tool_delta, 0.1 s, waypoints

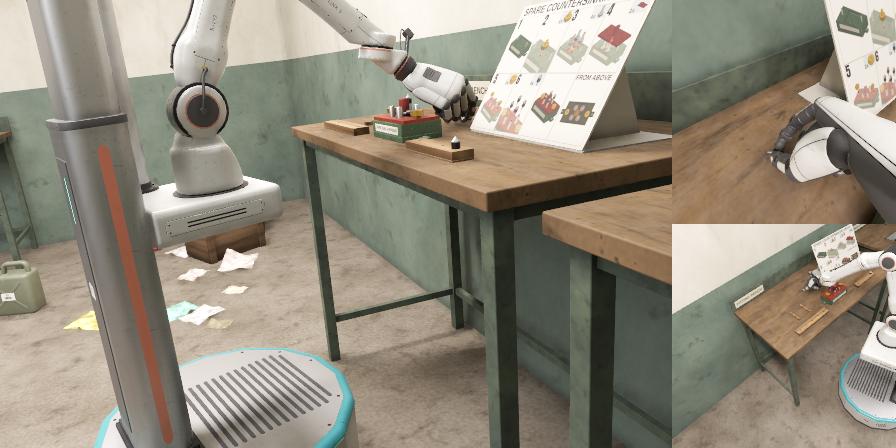R 306 181 1523, 34 79 52, 78 7 -62, 0, tips 31 63 174, 32 89 177, 8 57 91, -14 53 84, -31 54 77. Base. Camera 1058, -3 28 96, 99 11 0

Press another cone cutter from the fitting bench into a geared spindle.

R502500497500500499500t501509497i498492498m500500500r499500501l501500501 B500500500
